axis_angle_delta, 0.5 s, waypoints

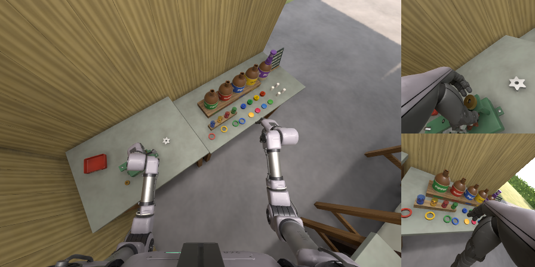R 514 -353 220, 0 0 -100, 100 0 0, 96, tips 15 -12 123, 26 105 124, 5 106 125, -16 106 122, -40 102 103. L 403 338 162, 0 0 -100, -77 -63 0, 41, tips 14 -19 124, 23 -75 125, 5 -75 125, -13 -75 122, -34 -75 109. Base. Camera 216 -1 954, 36 0 -93, 0 -100 0

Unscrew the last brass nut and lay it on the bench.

right position: 0.0 0.1 0.0; rotation: 0.99 -0.11 0.13 0.1
left rotation: 0.57 0.73 0.37 0.1; gripper: 3.4; thumb: 0.1 -0.5 0.0; index: 0.0 0.5 0.0; middle: 0.0 0.5 0.0; ring: 0.1 0.6 0.0; little: 0.1 0.5 0.0
base: 0.0 0.0 0.0
